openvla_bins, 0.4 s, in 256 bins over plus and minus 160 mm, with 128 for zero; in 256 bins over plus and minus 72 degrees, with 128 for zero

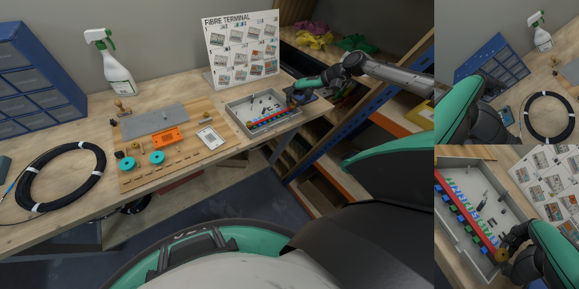R 336 -178 633, -1 58 82, -77 -52 36, 12, tips 9 35 122, 24 65 125, 5 58 123, -9 40 62, -20 39 56. L -463 -77 121, -1 57 82, 45 73 -51, 96, tips 15 12 123, 21 -106 124, 4 -106 125, -13 -107 122, -28 -104 102. Base. Head -18 52. Camera 1364, 2 -57 -82

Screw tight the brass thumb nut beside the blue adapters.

127 128 127 126 161 176 0 127 121 131 128 131 129 128 131 130 128 128 126 128 128 126 128 128 128 128 128 128 255 128 128 128 128 128 128 128 128 128 128 128 128 128 128 128 128 128 128 128 128
